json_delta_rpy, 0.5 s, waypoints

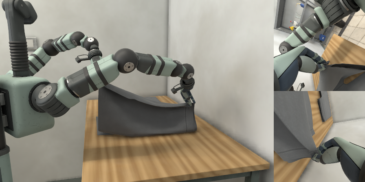R 633 -476 135, 28 -31 -91, 65 76 -6, 0, tips 15 31 105, 17 46 106, 5 42 107, -10 38 102. L 308 -200 264, 15 -23 -96, 63 77 -9, 0, tips 10 -31 105, 20 -41 105, 6 -44 108, -10 -38 103. Base. Camera -338 -957 419, 75 63 -20, 64 -77 -1

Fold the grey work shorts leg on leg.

{"right": {"position": {"x": -0.8, "y": -0.8, "z": -5.7}, "thumb": {"thumb_x": -0.5, "thumb_y": 19.8, "thumb_z": -7.9}, "index": {"index_x": -0.6, "index_y": -9.2, "index_z": -3.5}, "middle": {"middle_x": -0.7, "middle_y": -8.6, "middle_z": -4.6}, "ring": {"ring_x": 0.1, "ring_y": 0.2, "ring_z": 0.4}}, "left": {"position": {"x": -5.0, "y": -3.4, "z": -10.0}, "thumb": {"thumb_x": 3.8, "thumb_y": -20.4, "thumb_z": -7.3}, "index": {"index_x": -3.0, "index_y": 9.3, "index_z": -3.7}, "middle": {"middle_x": -1.7, "middle_y": 11.1, "middle_z": -5.2}, "ring": {"ring_x": 0.0, "ring_y": -0.7, "ring_z": 0.0}}, "base": {"forward": 0.0, "left": -0.1, "turn_left": 0.0}}
